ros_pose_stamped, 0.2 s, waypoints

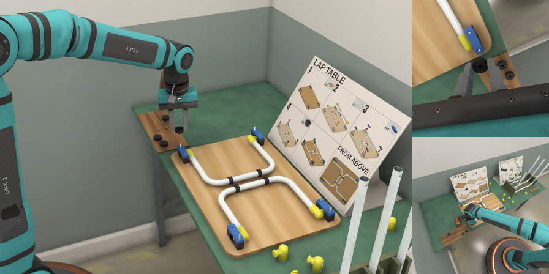R 591 227 810, 1 0 -100, -95 31 -1, 25. Camera 138 -903 1546, 36 76 -54, 90 -44 -1
pose: {position: {x: 0.5908, y: 0.2269, z: 0.8097}, orientation: {x: -0.586, y: 0.810, z: -0.001, w: 0.003}}
gripper: {position: 0.0249}

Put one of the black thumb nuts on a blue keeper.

pose: {position: {x: 0.5898, y: 0.2234, z: 0.8106}, orientation: {x: -0.599, y: 0.801, z: -0.003, w: 0.000}}
gripper: {position: 0.0000}
